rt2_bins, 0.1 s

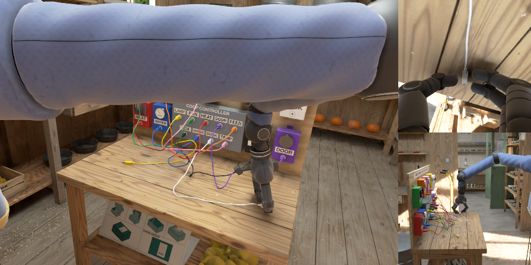R 741 -511 17, 12 -20 -97, 86 51 0, 26, tips 0 -25 159, 15 24 160, -15 24 160. Base. Camera -8 -683 542, 80 48 -37, 54 -84 8

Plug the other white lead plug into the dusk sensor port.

0 128 128 125 128 128 128 222 128 129 128 128 126 128 128 126 128 128 128 128
